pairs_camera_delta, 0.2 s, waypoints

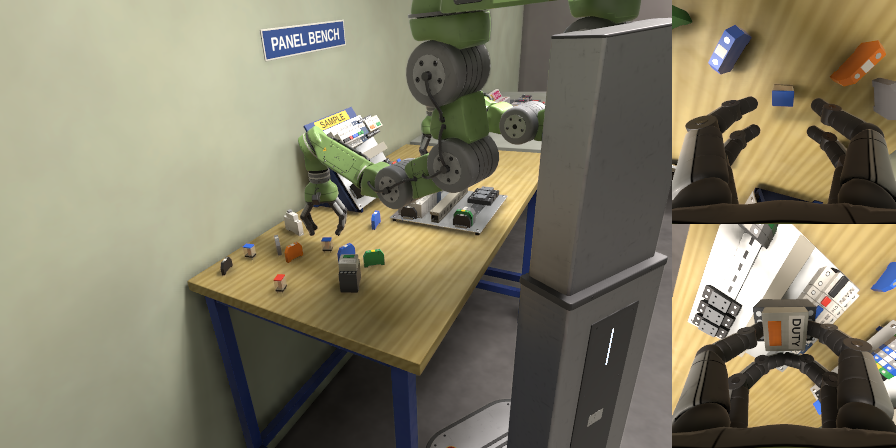R 324 -201 1392, 11 90 41, -99 12 0, 37, tips 19 -25 146, 18 28 147, -18 5 139, -18 -5 138. L -29 13 1271, 10 90 42, -98 2 20, 59, tips 18 38 146, 18 -37 147, -18 -37 146, -18 37 146. Base. Camera 614, -10 -90 -42

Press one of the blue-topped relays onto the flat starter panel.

R: position x=+10 y=-39 z=+81 rotation rx=+4.3 ry=+28.6 rz=+13.4 grip=-14 thumb thumb_x=+0 thumb_y=+42 thumb_z=-25 index index_x=+0 index_y=-59 index_z=-43 middle middle_x=+0 middle_y=-33 middle_z=-25 ring ring_x=+0 ring_y=+33 ring_z=-25 | L: position x=+0 y=+0 z=+1 rotation rx=+0.0 ry=+0.4 rz=+0.3 grip=-1 thumb thumb_x=+0 thumb_y=+0 thumb_z=+0 index index_x=+0 index_y=+0 index_z=+0 middle middle_x=+0 middle_y=+0 middle_z=+0 ring ring_x=+0 ring_y=-1 ring_z=+0 | base forward=+0 left=+0 turn_left=+0.0
